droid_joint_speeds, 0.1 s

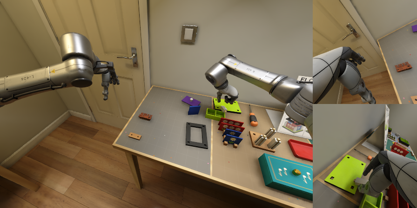R joints 74 48 -66 65 -131 104 -49, 744 -355 85, 22 -4 -97, -17 -99 0, 16, tips 15 28 134, 17 73 135, 7 48 80, -11 43 72. L joints 62 70 -47 131 60 -88 72, 604 241 238, 0 0 -100, -100 0 0, 104, tips 9 10 133, 25 -112 135, 7 -113 135, -11 -113 131. Torso joints 659. Camera 141 6 565, 75 5 -66, 7 -100 0

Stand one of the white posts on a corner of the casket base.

[-0.10, 0.18, -0.04, 0.52, -0.16, -0.03, 0.52, 0.84, 0.000, 0.000, 0.000, 0.000, 0.000, 0.000, 0.000, 0.000, 0.000, 0.000, 0.000, 0.000, 0.00, 0.00, 0.00, 0.00, 0.00, 0.00, 0.00, 0.00, 0.000, 0.000, 0.000, 0.000, 0.000, 0.000, 0.000, 0.000, 0.000, 0.000, 0.000, 0.000, 0.000]
